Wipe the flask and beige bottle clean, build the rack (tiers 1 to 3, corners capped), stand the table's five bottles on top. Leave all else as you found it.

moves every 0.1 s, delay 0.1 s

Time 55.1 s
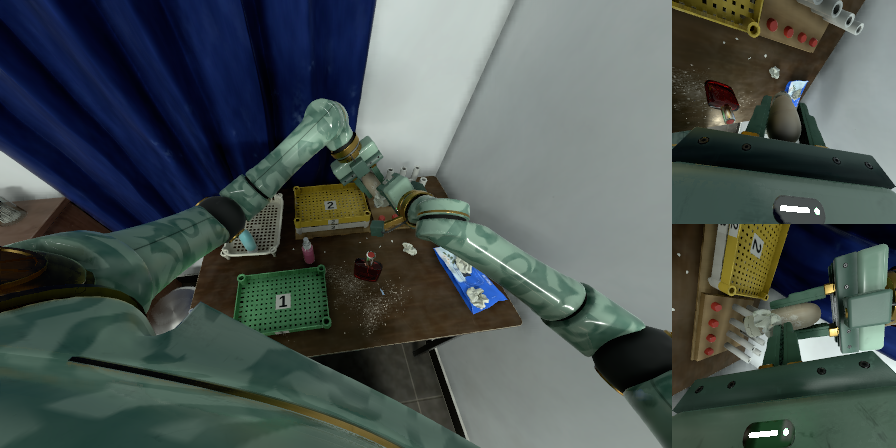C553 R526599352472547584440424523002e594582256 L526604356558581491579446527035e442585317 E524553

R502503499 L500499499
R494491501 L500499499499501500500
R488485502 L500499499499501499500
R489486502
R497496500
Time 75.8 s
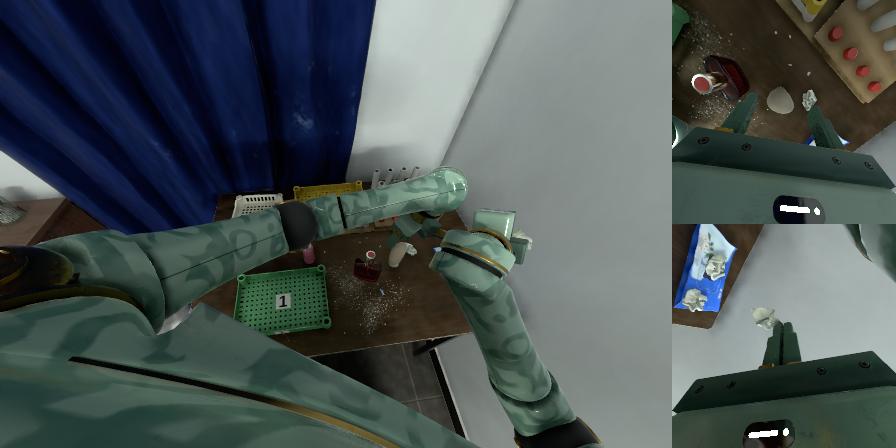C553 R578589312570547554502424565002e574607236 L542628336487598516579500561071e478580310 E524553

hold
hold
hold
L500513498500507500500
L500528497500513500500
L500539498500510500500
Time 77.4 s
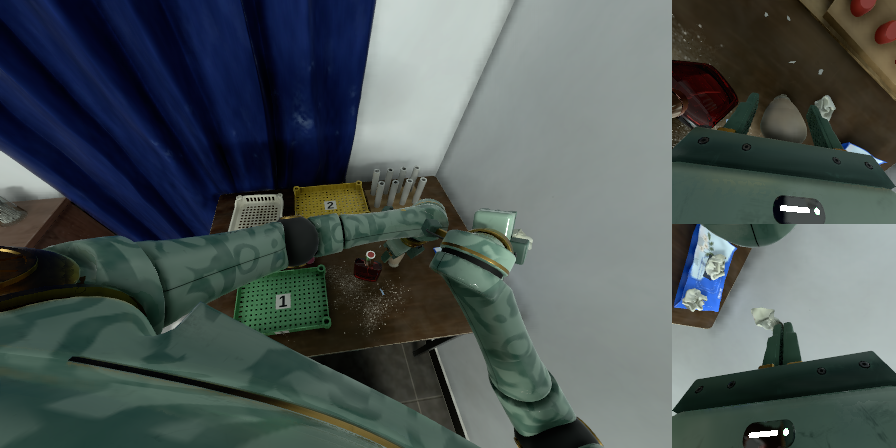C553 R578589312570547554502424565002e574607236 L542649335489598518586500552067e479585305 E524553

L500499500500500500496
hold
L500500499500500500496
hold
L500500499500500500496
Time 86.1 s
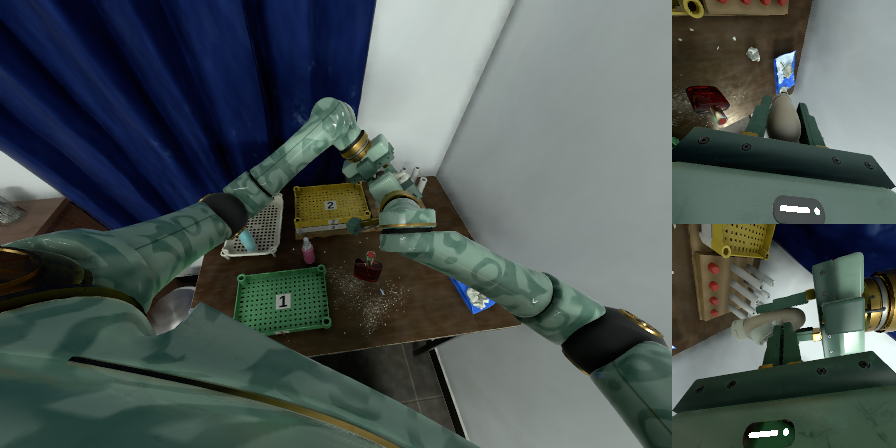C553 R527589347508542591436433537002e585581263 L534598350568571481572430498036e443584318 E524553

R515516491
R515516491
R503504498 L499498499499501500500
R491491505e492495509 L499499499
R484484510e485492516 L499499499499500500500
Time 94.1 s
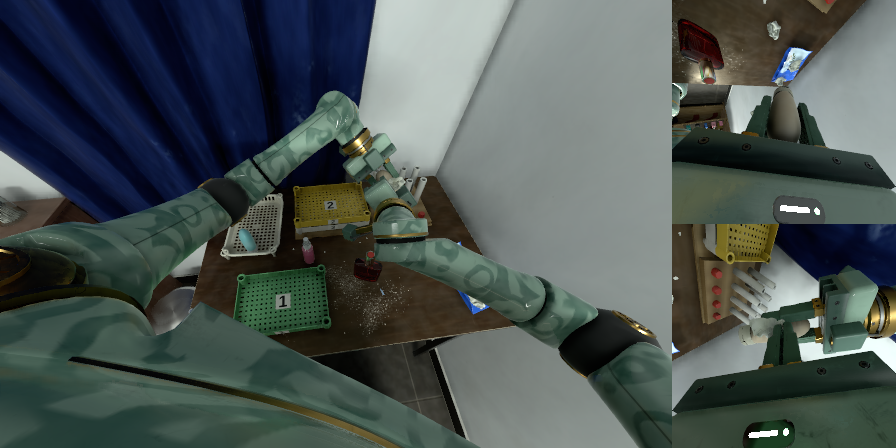C553 R525591346508540591436432536002e584582263 L534598349563571469576452544035e444578321 E524553

R494488481 L502500497505506497500
R496496475 L501499499506507497500
R495504476 L500499499507506496500
R494509477 L499499500507506496500
R493509477499500500500 L499500500506507496500
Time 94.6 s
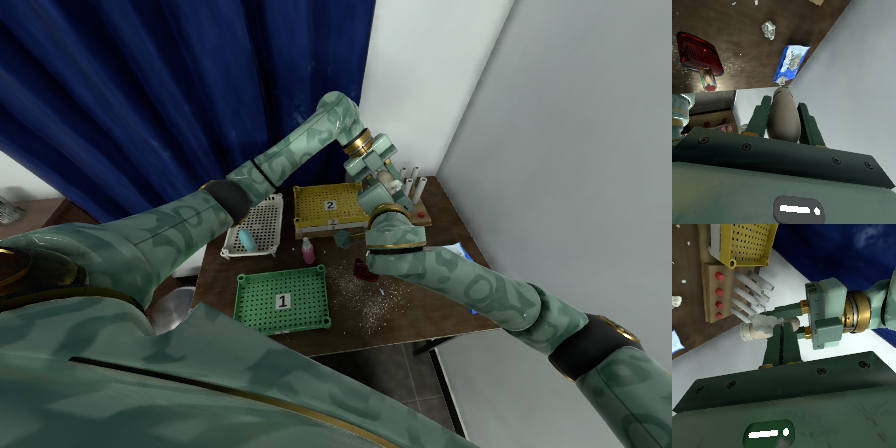C553 R522588338508540591436432535002e582585261 L534598348564571469577445533035e445579321 E524553

R493509477e497511491 L500499500506507496500
R494509479e497509491 L501499499506506497500
R497505487e498506494 L500499499504504498500
R499502494e499503498
R500500499
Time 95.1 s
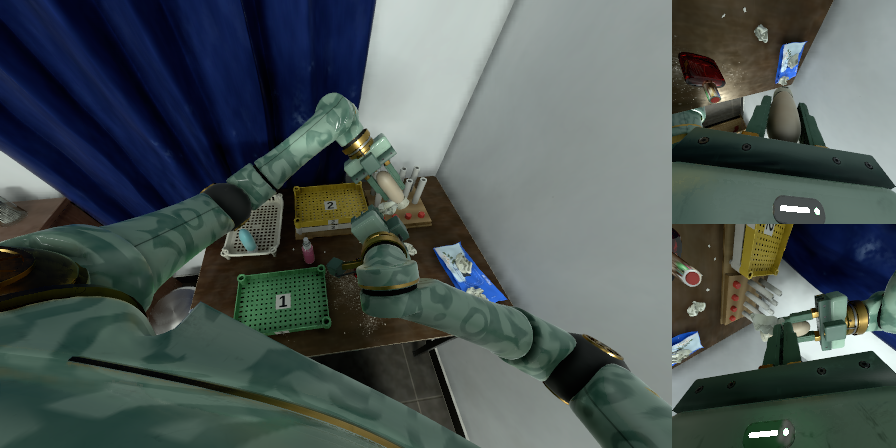C553 R519593328508541591436432536002e581591256 L534598348565570469576438519035e445580320 E524553

hold
L500499500
hold
hold
hold
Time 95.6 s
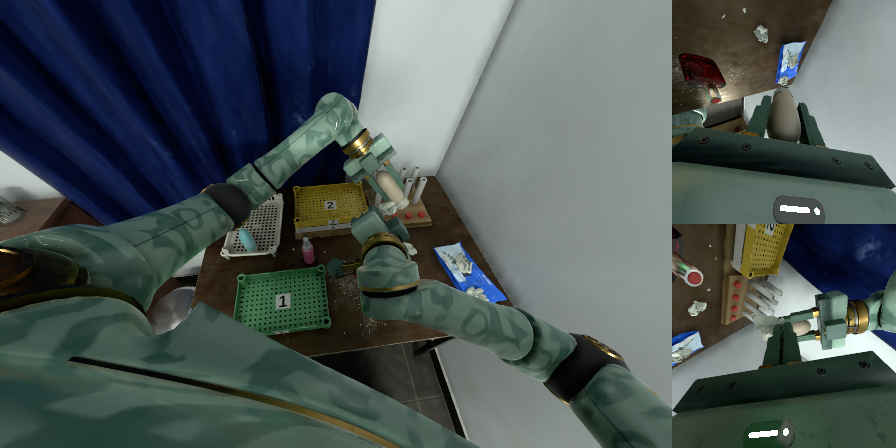C553 R519593327508541591436432536002e581591256 L534597348565570469576438519035e445580320 E524553

hold
hold
hold
hold
hold
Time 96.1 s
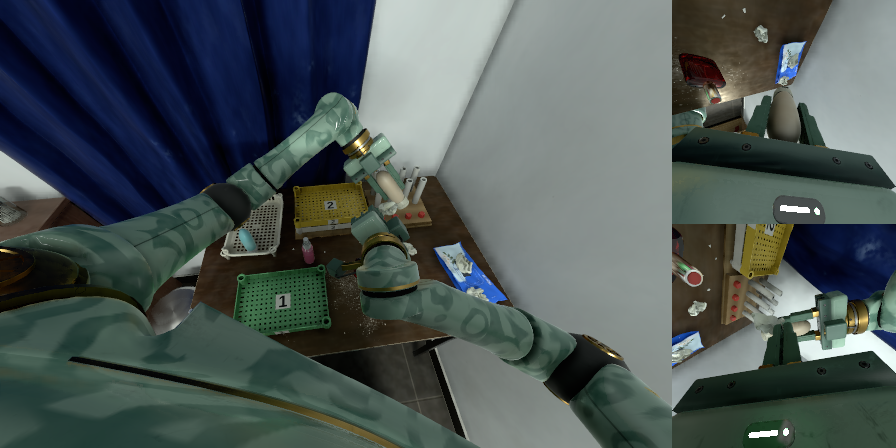C553 R519593327508541591436432536002e581591256 L534597348565570469576438519035e445580320 E524553

hold
R508493499502502500500
R519488499505504501500
R536491497510508502500
R550498496513511504500
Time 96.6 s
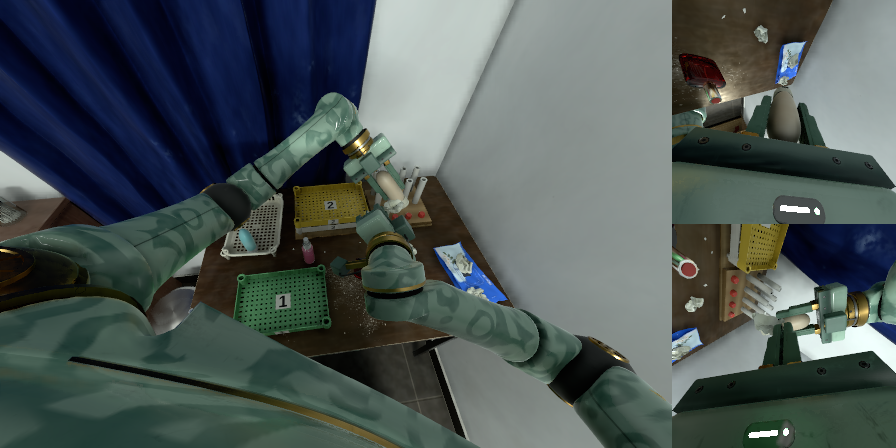C553 R523590327510538592437431536002e583591255 L534597348565570469576438519035e445580320 E524553

R557508494516513505500e537498469
R558516493518514506500e533499466 L501498499501500500500
R556524491519515507500e524504464 L504492495503501502500
R552528490518514509500e514509466 L508488490505503504500
R550533489519514510500e507511468 L515494482509506507500e516494502
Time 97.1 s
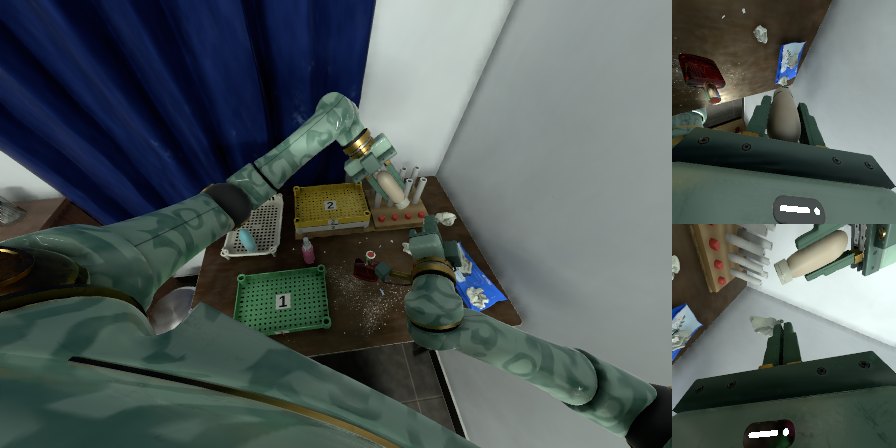C553 R551596325529513595453416526002e600591239 L535597348564571470577438517035e446580320 E524553

R549535489518514510500e500512472 L520509476511508510500
R547536489517512511500e497512476 L520529475515511513500
R547538489516511511500e495511480 L515547478517513517500
R545536490513509510500e496509485 L509559484519513520500
R541531492509507508500e497506489 L504564490519513521500
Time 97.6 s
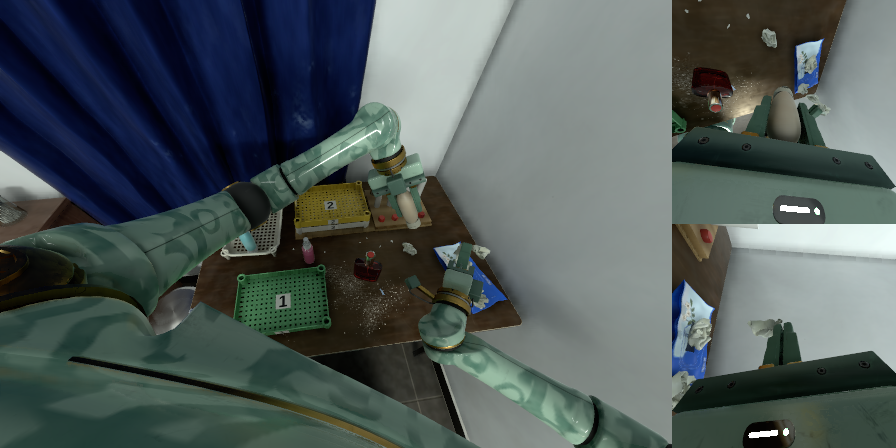C553 R577615319550491586474404505002e601597225 L544607337542588480589455491035e457579319 E524553

R525519495505504505500 L500565495518512521500
L498561498515510520500
R500500499 L497549499511507514500
L497537500507504508500
L498521500503501504500
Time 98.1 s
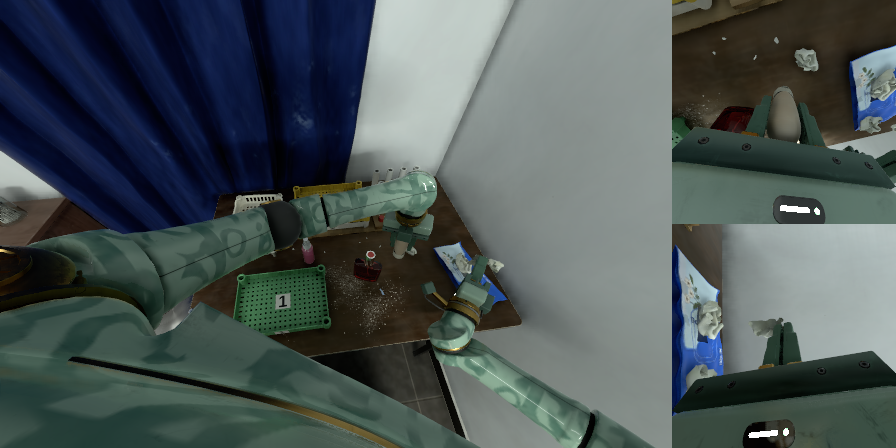C553 R588624317556488582482402498002e600599222 L544638334506600502593495465035e471583311 E524553

R499499500 L499506500501500501500
hold
hold
hold
L500506499
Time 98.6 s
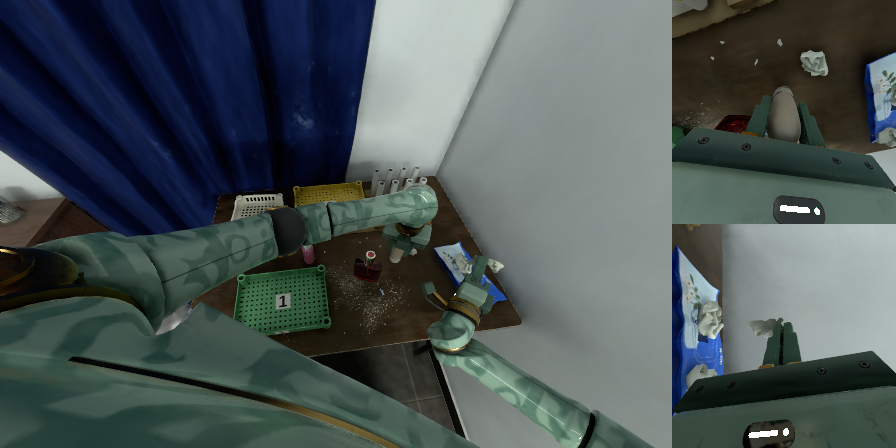C553 R588624317556488582482402498002e600599222 L544644334503600505593499463035e473584310 E524553

L500513499
L500513499
L500509499500500500528
L500505499
hold
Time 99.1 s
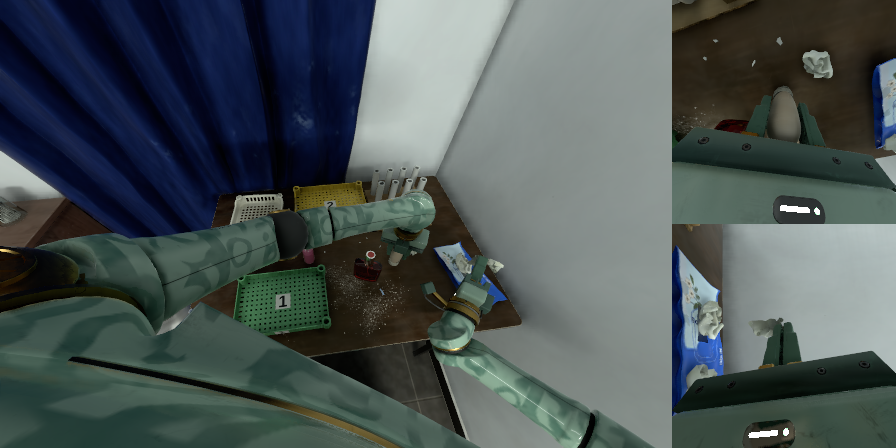C553 R588624317556488582482402498002e600599222 L544649334503600505593499463044e474585308 E524553

hold
L499499500
hold
hold
hold
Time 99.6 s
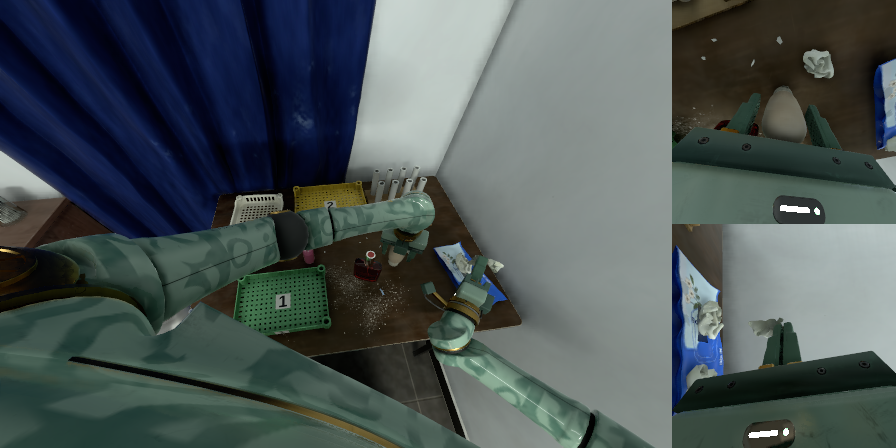C553 R588624317556488582482402498002e600599222 L544649334503600505593499463063e474585308 E524553

hold
R502499500498505512500 L500483500
R505498499497510524500 L500466500
R506499499495512528500 L498451501500498499500
R506501499494512528500 L494443503500495499500
R506503500493512529500e493504502 L487442507500493500500
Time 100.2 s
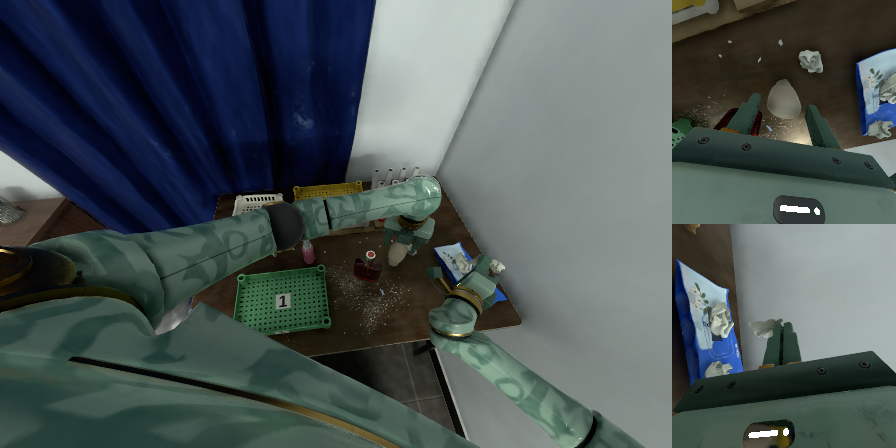C553 R590624317567513574514401504002e598600221 L543634335504600505594498465063e472583311 E524553

R506505500491511529500 L479447512500492500500
R505506500490510528500 L469459517499491499500
R504508499489509528500 L459470521499491499500
R502508499488509529500 L450480524499490499500
R501509498487508529500 L445488526499490499500
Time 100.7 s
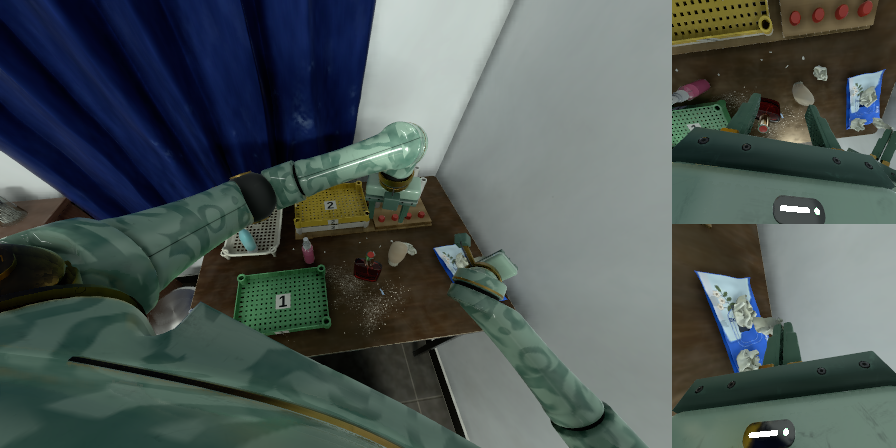C553 R593627317560558554563423513002e593603222 L528612343505600506598496480063e459575322 E524553

R500510498486506528500e491501514 L443494526499490499500
R499510498486505528500e493499517 L442498526499490499500
R498510498485504528500 L442500525499490499500
R496510498485502528500 L442501525499490500500
R495510497485501528500 L441501524500491500500e457498491
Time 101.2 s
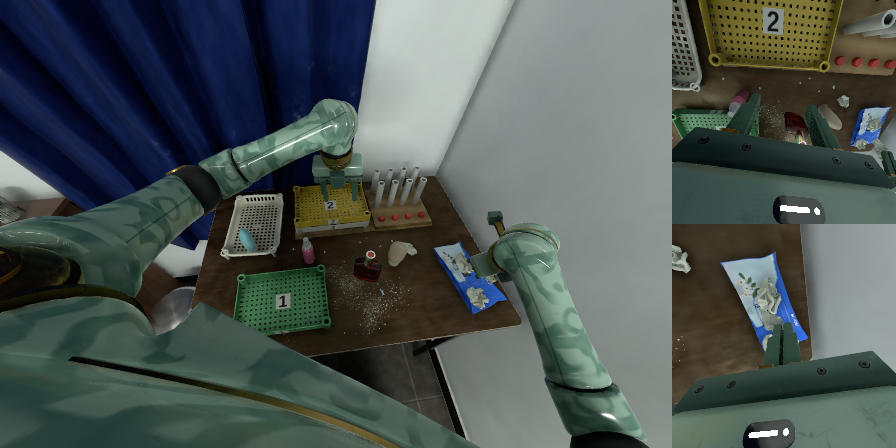C553 R593633316525592529593469519002e588603230 L498610356507600506600493498063e432573324 E524553

R495510497487500525500 L441501523500492499500e460499489
R496506498492500515500 L445499522500494499500
R498501499497500506500 L450498520
L469498512500499501500
L488499504
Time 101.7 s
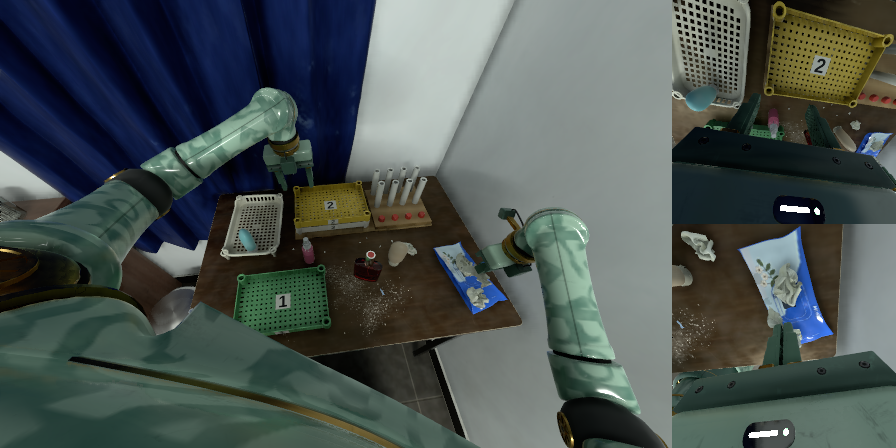C553 R591636315496599514598501522002e587601238 L469610368507600506599492509063e412571319 E524553

hold
hold
hold
hold
hold
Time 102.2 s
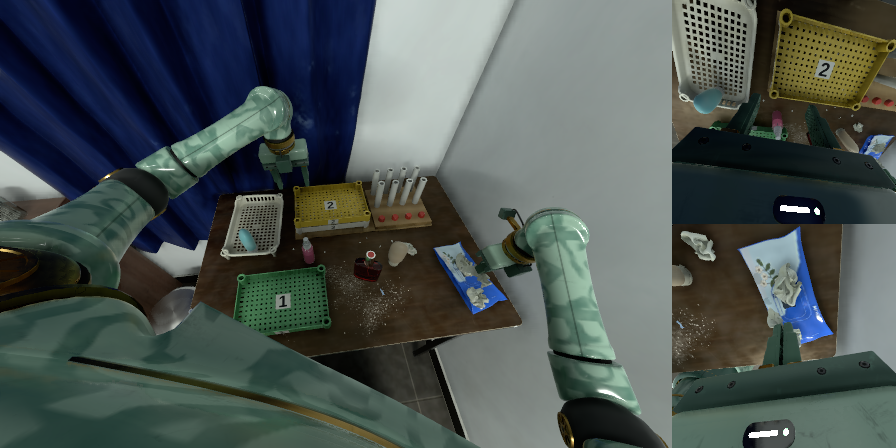C553 R591636315497599514598500521002e587601238 L469610368507600506599493509063e411570318 E524553

hold
R500512501
R499523504
R498525507
R497518509
R498512508
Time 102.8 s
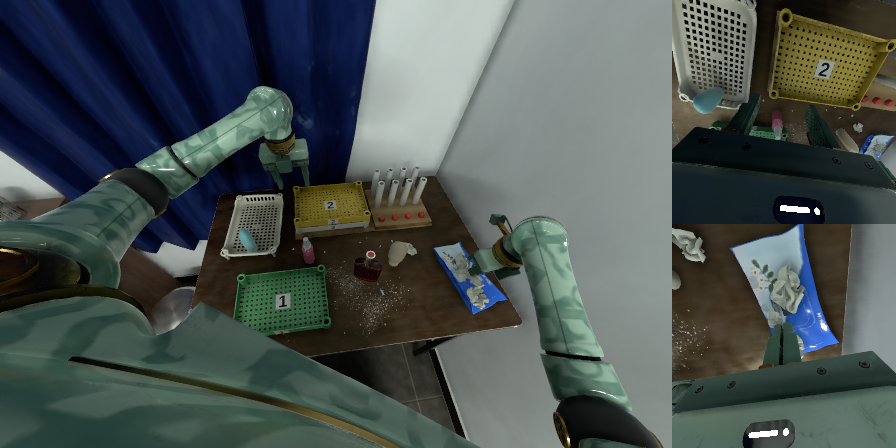C553 R591644317497599513598500521002e586601238 L469610368507600506599493509063e411570318 E524553

R498507506501500500540
R499502503501500500540
R500499501500500500536
R500499500
hold
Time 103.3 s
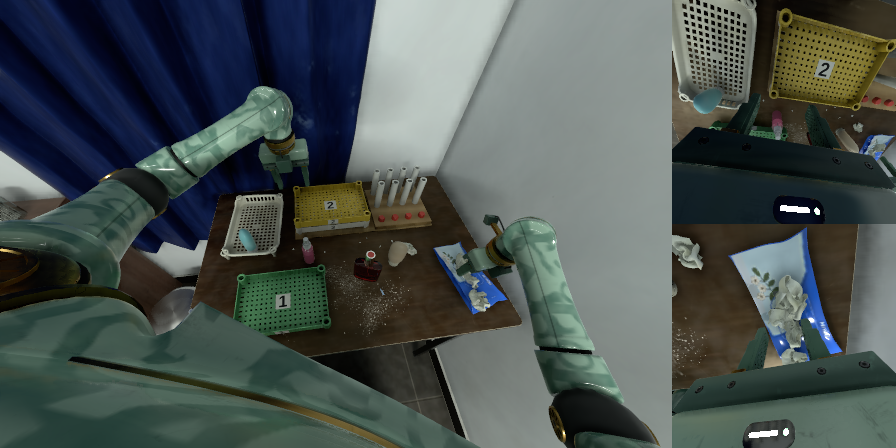C553 R590647320497599514598500522046e585601240 L469610368507600506599493509063e411570318 E524553

hold
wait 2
R501486499500501500500
R502473497500503500500
R505469493500504500500
R509474489500505500500
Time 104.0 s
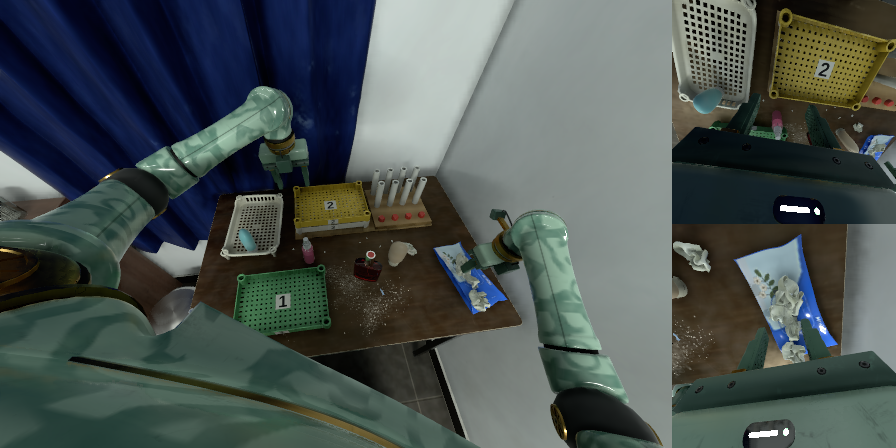C553 R591640319497599514598500519046e586600240 L469610368507600506599493509063e411570318 E524553

R513482485500505500500
R514490483500504500500
R510496488500503500500
hold
hold
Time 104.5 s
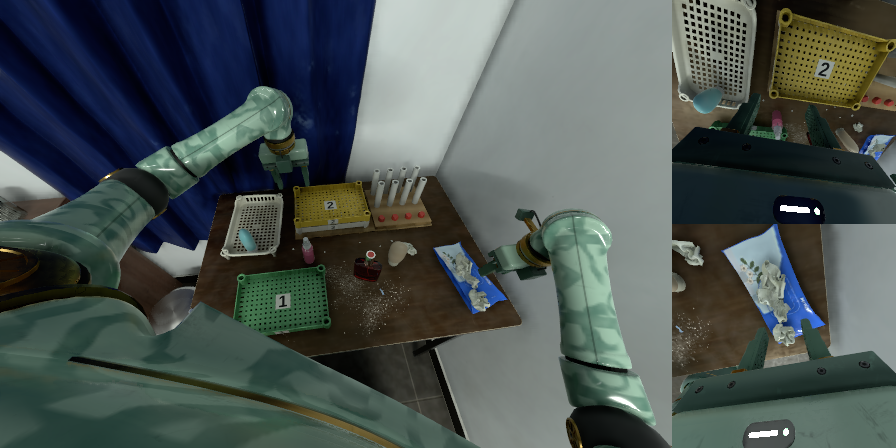C553 R597633313498599515599500512046e589601236 L469610368507600506599493509063e411570318 E524553

hold
R500499499
L500498499
R500494500e507491498 L500494499e498490500
R500485500e514477496 L500486500e496477500
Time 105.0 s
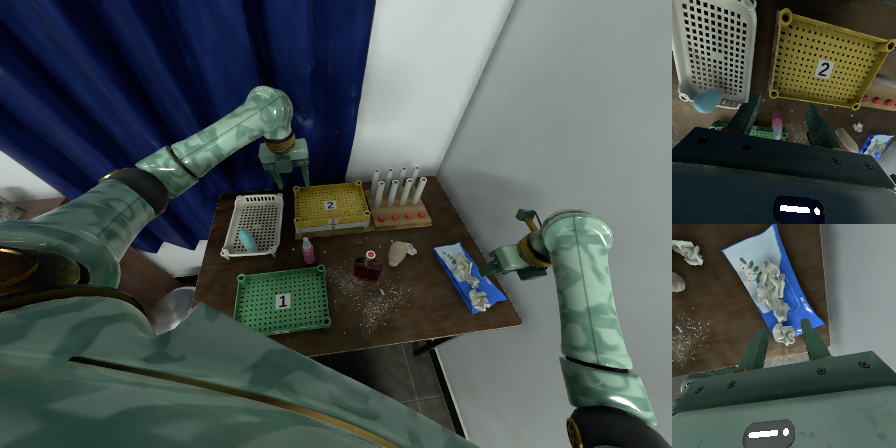C553 R597633313498599514599500512046e589601236 L469610368507600506599493509063e411570318 E524553

R500476500e519466495 L500477500e496467500
R499473499e519463495 L500473498e497466500
R500473499e518463496 L500473499e497468499
R500477500e514465496 L500476500e499471499
R500481499e512466497 L500480500e499474498
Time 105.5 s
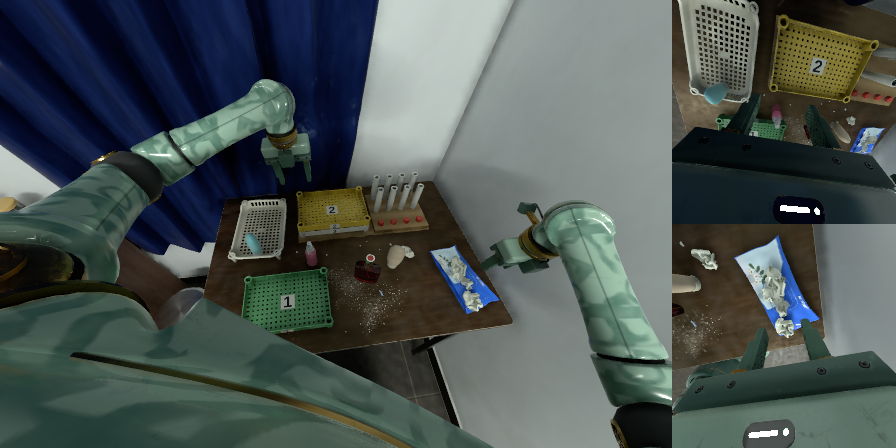C553 R598631316498599515599500512046e599595237 L470608371507600506599493509063e411565322 E524553

R500485499e510467497 L500485500e500477497
R499493499e509476498 Le500486498
Re506488499
hold
hold
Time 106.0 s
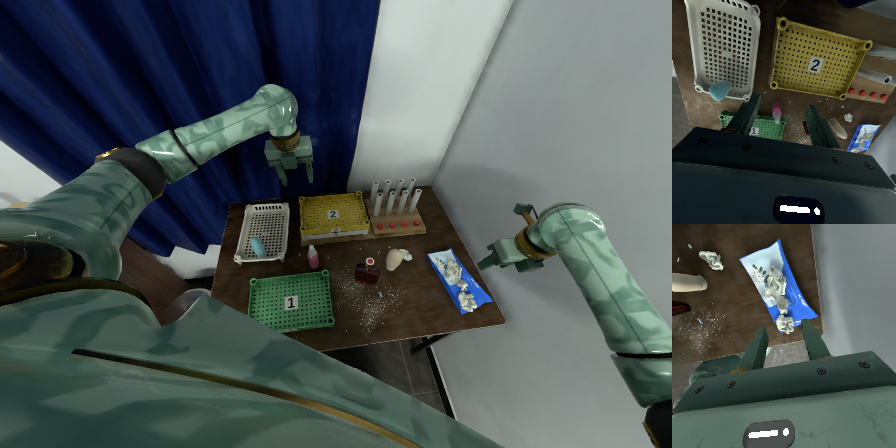C553 R599634317498599514599500512046e605589237 L471611373507600506599493509063e412563323 E524553

hold
hold
B500500503
B500499511
B500498522
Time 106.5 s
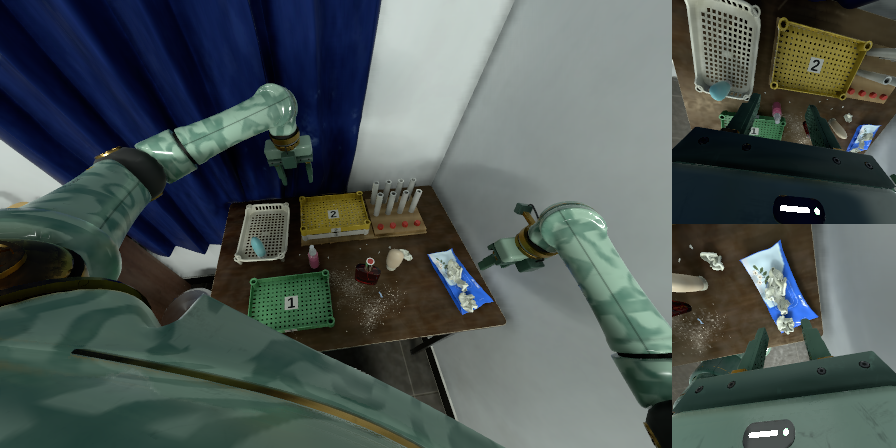C553 R599634317498599515599500512046e605589237 L471610373507600506599493509063e412563323 E524553

B500497532
B500497540
B500496548
B500495556
B500494563
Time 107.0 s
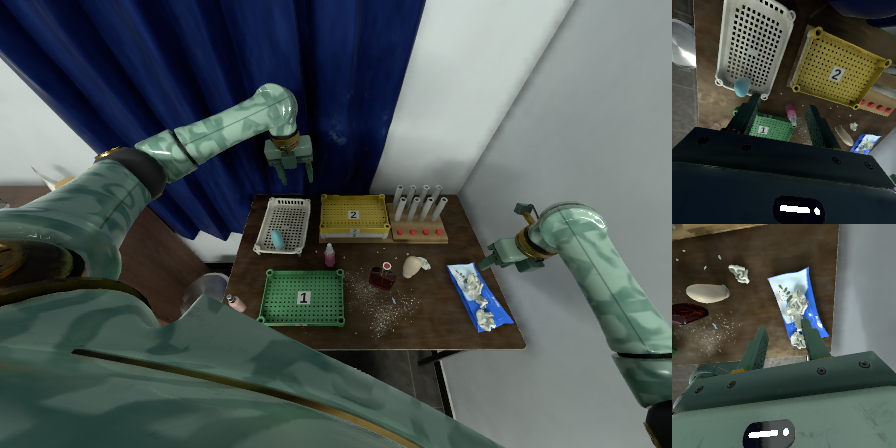C553 R599634317498599514599500512046e605589235 L471610373507600506599493509063e413563324 E524553

B500494569
B501494575
B501493578
B500493581
B500493582
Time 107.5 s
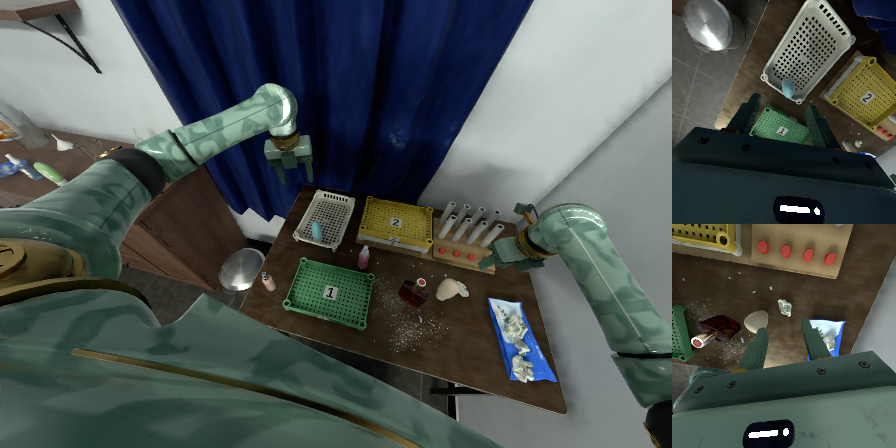C553 R599634317498599514599500512046e605589234 L471610373507600506599493509063e414563325 E524553

R500499499 B501493584
B501493583
B500493581
B500493579
B500493574
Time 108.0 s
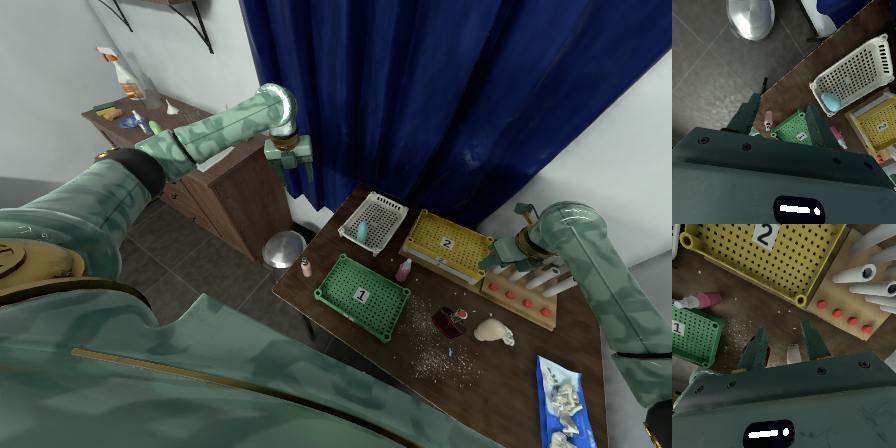C553 R599634317498599514599500512046e605589234 L471610373507600506599493509063e414563325 E524553

B500494569
B500495562
B501495557
B500495550
B500496542
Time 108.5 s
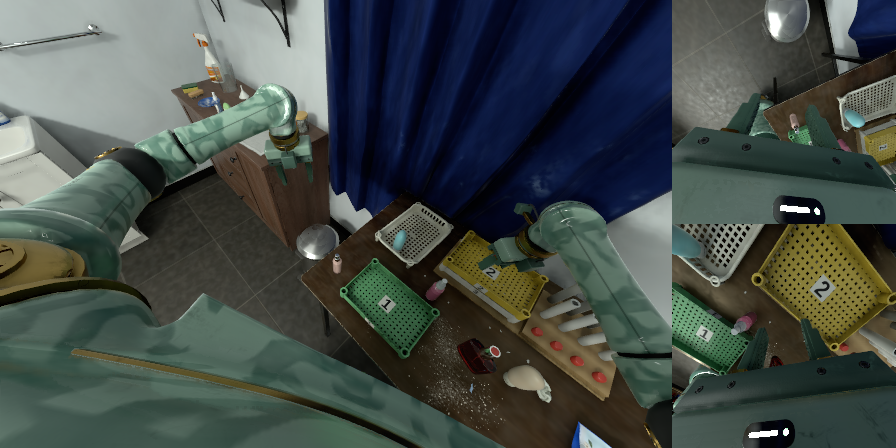C553 R599634317498599514599500512046e605589235 L471610373507600506599493509063e413563324 E524553

B500498532
B500498523
B500499513
hold
hold
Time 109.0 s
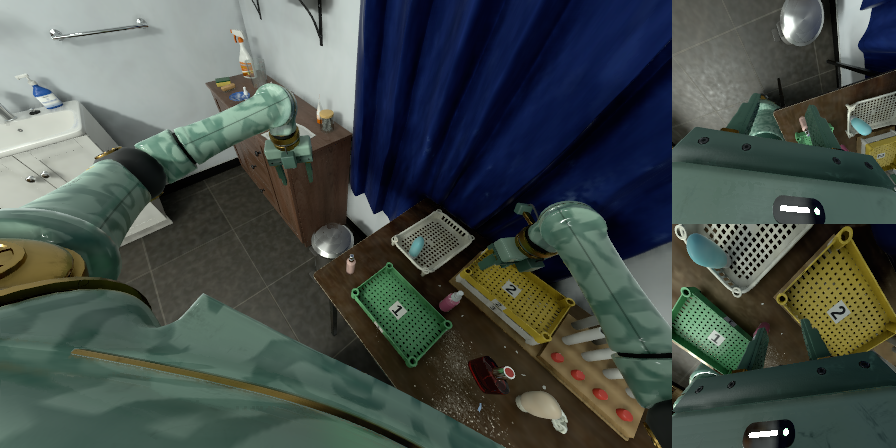C553 R599634317498599515599500512046e605589237 L471610373507600506599493509063e412563323 E524553

hold
hold
hold
E488501
E465502
E433504
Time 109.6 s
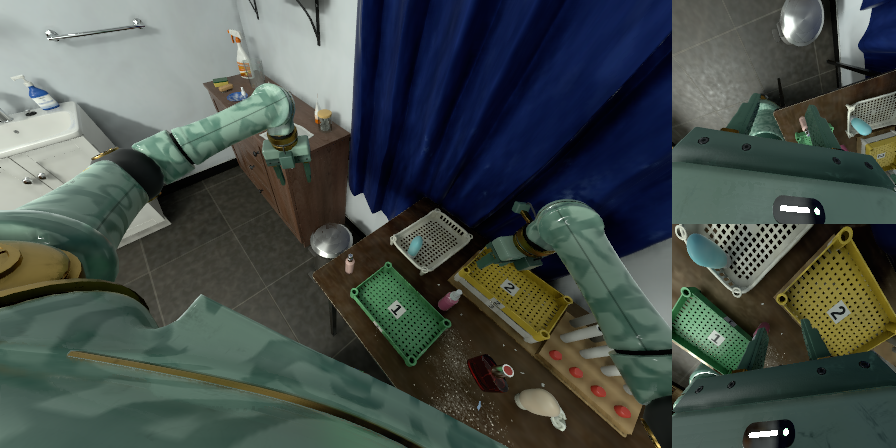C553 R597634320498599515599500514046e605589240 L468610372506600506599493511063e410563321 E522553

E400506
E372508
E354509
E348509
E352508
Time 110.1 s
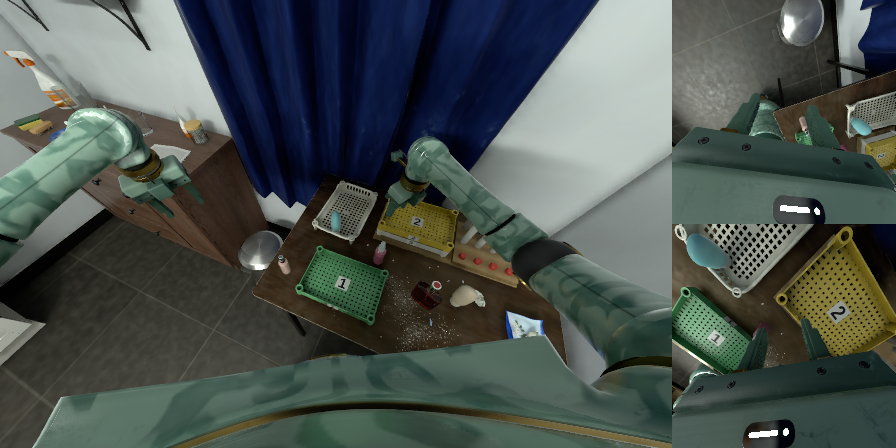C555 R531633360490599511575500566046e582588298 L394610332502600509576493564063e375562257 E489555

E369507
E394506
E429504
hold
hold
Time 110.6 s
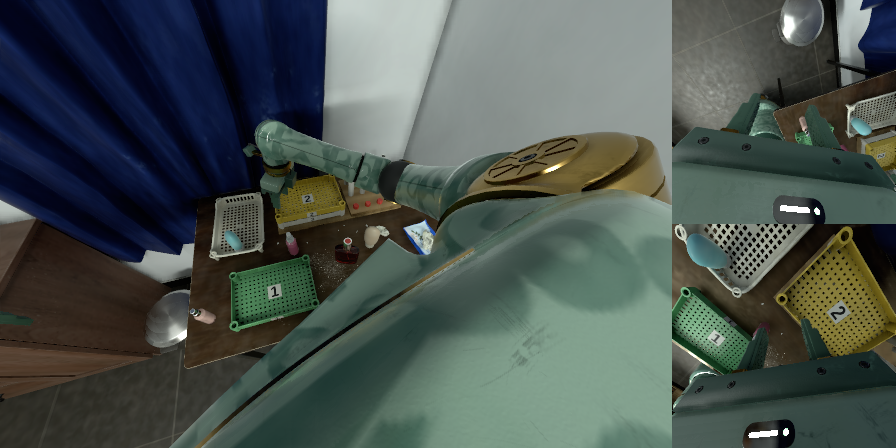C557 R453632357486599503524500597046e530587334 L356609256497600508527493596063e382562183 E454557

hold
hold
hold
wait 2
R507488505500499502495
R516478511500497503490
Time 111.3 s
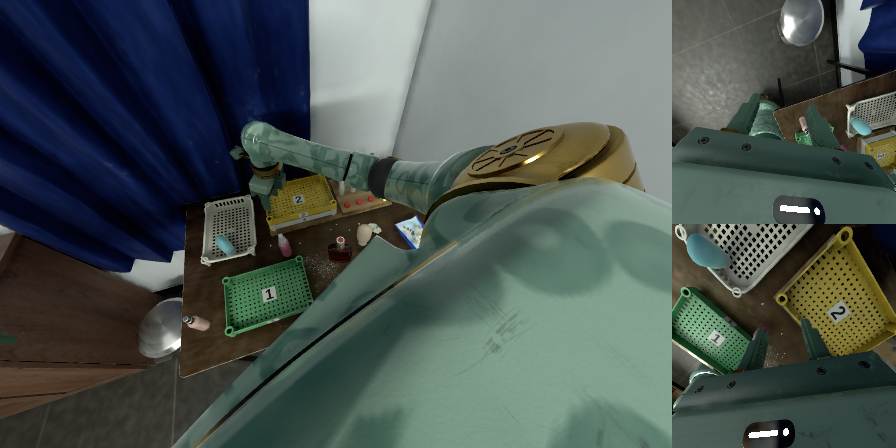C557 R449632355485599503521500598046e526587335 L355609252496600508523493597063e383562180 E453557

R529475521500495505500
R538479527500494507500
R545484533501494508500
R547492535501494508500e547492500
R546499536501493508500e542495496
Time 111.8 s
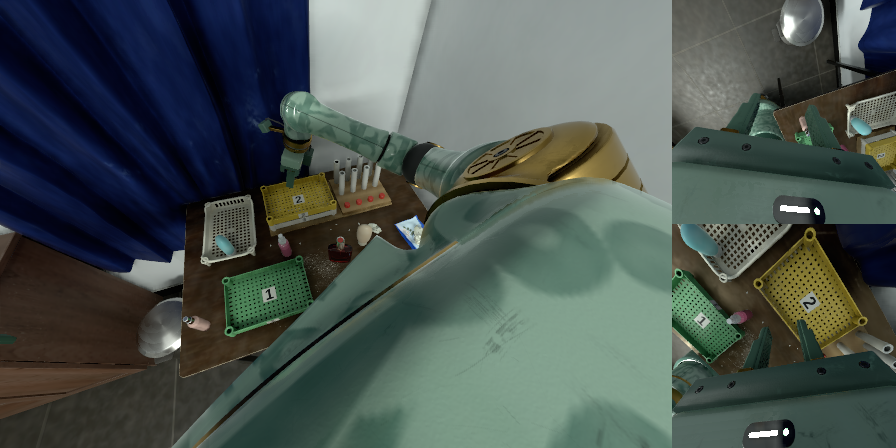C557 R467622369474597502512501599036e545582340 L355609252496600508523493597063e383562180 E453557

R546505535501493509500e538496493
R545512535501493508500
R544517535502494507500
R542522533502496505500
R539526530501497503500
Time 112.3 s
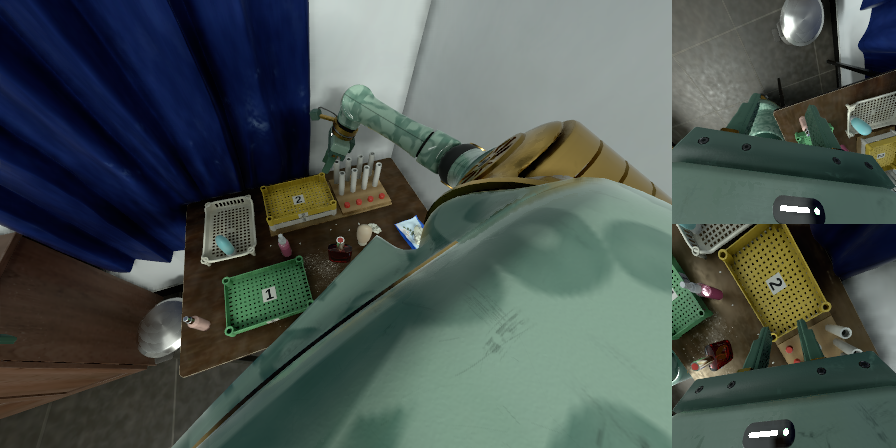C557 R491627388460592499500501600036e563580337 L355609252496600508523493597063e383562180 E453557

R530528524
R520526516
R510516507501500500500
R503505502
hold
